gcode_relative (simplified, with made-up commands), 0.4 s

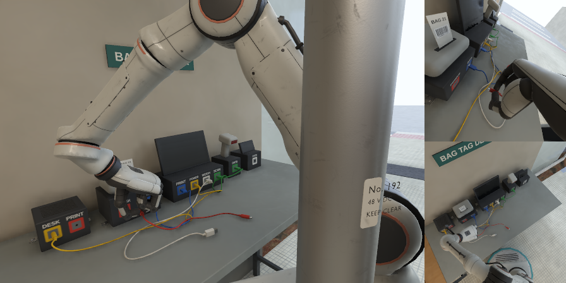R 472 347 922, 15 7 -99, 38 -92 0, 0, tips 24 55 153, 26 79 156, 9 64 89, -15 61 79, -31 60 72. Base. Camera -187 278 1268, 95 -23 -20, -24 -97 -5

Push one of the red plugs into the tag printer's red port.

G91 G1 X6.3 Y3.8 Z-18.2 A-0.3 B0.2 C0.4 S0.0
